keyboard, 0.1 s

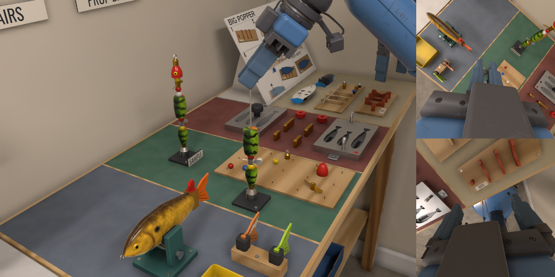R 493 367 1065, 0 100 0, 80 0 60, 94. L 57 222 660, -61 79 4, 7 0 100, 12. Base. Camera 489, -3 46 89, 100 6 0

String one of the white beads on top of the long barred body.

L> x4
